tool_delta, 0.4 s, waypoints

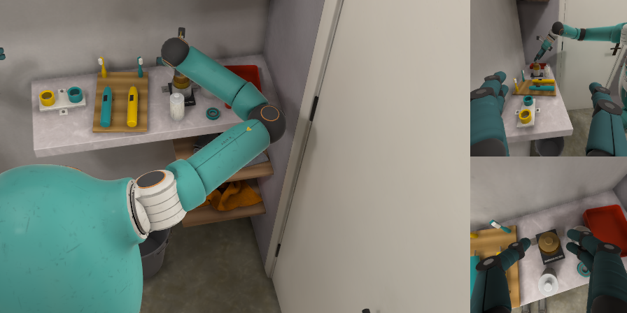R -81 1217 1230, 2 79 62, 100 0 -3, 57, tips 0 -38 145, 12 37 147, -12 36 147. L -552 1142 1086, 99 7 12, 12 6 -99, 126, tips 0 75 145, 12 -74 147, -12 -74 147. Base. Camera 1357, 5 80 60, 100 -6 0

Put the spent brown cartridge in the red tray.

R485499530500500500481t500508498i500493498m500493498 L500500501 B500500500
